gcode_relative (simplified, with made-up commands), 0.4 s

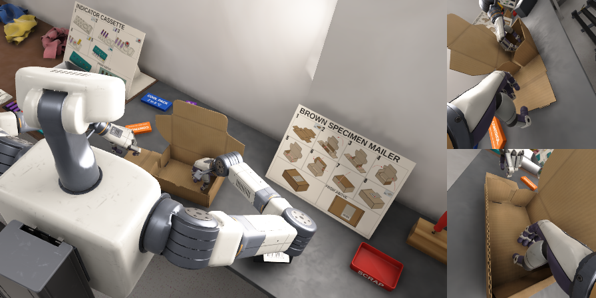R 503 -44 17, -11 8 -99, 56 83 1, 26, tips 16 26 124, 21 67 125, 4 66 124, -12 69 121, -28 72 110. L 498 251 32, 20 -7 -98, -18 98 -11, 26, tips 16 -19 107, 16 -76 108, 6 -44 74, -10 -40 66, -21 -39 60. Base. Camera -289 -400 1134, 64 23 -73, 39 -92 6

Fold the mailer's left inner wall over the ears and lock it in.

T1 G91 G1 X0.0 Y0.0 Z0.0 A0.0 B0.0 C0.0 S24.1
T1 M100 (thumb) 0.1 1.8 -0.4
T1 M100 (index) 0.0 -1.1 0.0
T2 G91 G1 X-0.1 Y1.8 Z-3.2 A0.0 B0.0 C0.0 S27.4
